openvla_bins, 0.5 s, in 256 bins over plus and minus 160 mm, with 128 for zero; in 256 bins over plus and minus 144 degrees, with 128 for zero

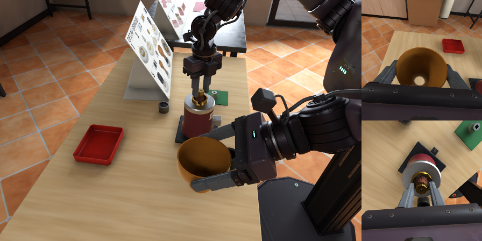R 63 -93 802, -1 75 67, 82 -38 44, 31. L 39 72 458, -83 32 45, 15 -66 74, 94. Base. Camera 641, 2 -75 -67

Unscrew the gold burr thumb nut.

128 129 128 127 169 165 72 128 128 128 128 128 128 205 128 128 128
